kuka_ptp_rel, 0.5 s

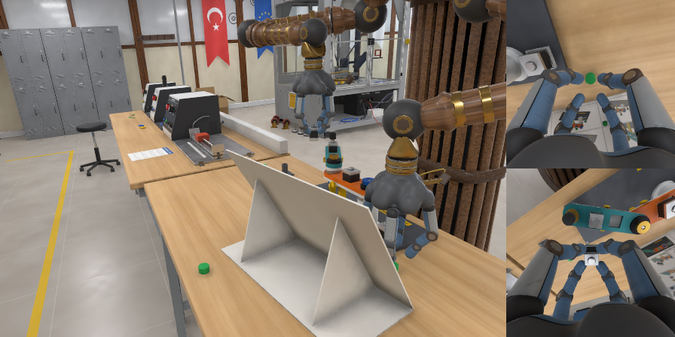R joints 28 86 -97 134 82 -88 81, 420 -5 241, 0 0 -100, 90 44 0, 35, tips 0 -25 179, 28 1 180, 0 29 179, -26 1 180. L joints 90 78 -118 126 62 -75 -4, 435 436 60, 0 0 -100, -69 73 0, 43, tips 0 31 179, 32 0 179, 0 -31 179, -31 0 179. Torso joints 405. Base. Camera 890 993 491, -24 -91 -33, -96 27 -6

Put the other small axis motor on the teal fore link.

R: PTP_REL {A1 -10.94, A2 -1.96, A3 -0.60, A4 -3.84, A5 -1.70, A6 -0.58, A7 14.14}
R: GRIP(20.7)
L: PTP_REL {A1 -0.12, A2 0.05, A3 0.12, A4 0.17, A5 0.04, A6 -0.19, A7 0.23}
L: GRIP(43.7)
SET_torso({t1 -1.0})
